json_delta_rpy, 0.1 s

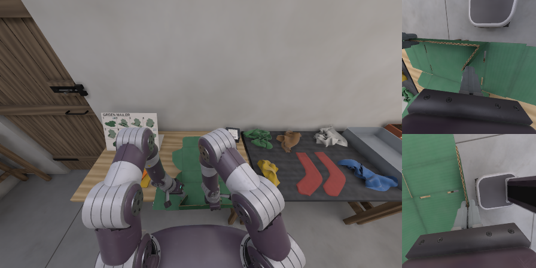R 285 -89 62, 0 -21 -98, -100 -2 1, 6. L 341 98 74, 4 -40 -91, 16 90 -39, 0. Base. Camera 25 1 843, 73 -1 -69, -1 -100 0

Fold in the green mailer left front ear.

{"right": {"grip": 0.00}, "left": {"position": {"x": 7.6, "y": 3.0, "z": 9.1}, "rotation": {"roll": 2.2, "pitch": -1.0, "yaw": -7.4}, "grip": 0.15}}
